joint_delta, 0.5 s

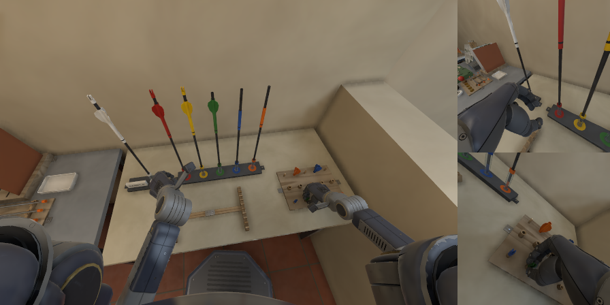R joints 94 53 -124 84 46 -23 5, 409 -345 37, -1 0 -100, 98 18 -1, 4, tips 15 35 124, 24 53 125, 6 54 125, -10 40 66, -21 39 59. L joints -1 -20 -19 125 -47 -74 89, 386 213 217, 45 -10 -89, -42 -90 -11, 22, tips 16 -28 125, 24 -66 125, 7 -65 126, -10 -40 66, -21 -39 60. Torso joints 637. Base. Camera 105 1 789, 59 2 -81, 4 -100 0

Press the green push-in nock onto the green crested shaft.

R514532526573499443522496t501510497i498496498m500495497r500500495l501500495 L500500500500500500500501t500500500i500499500m499499500r500500500l501500499
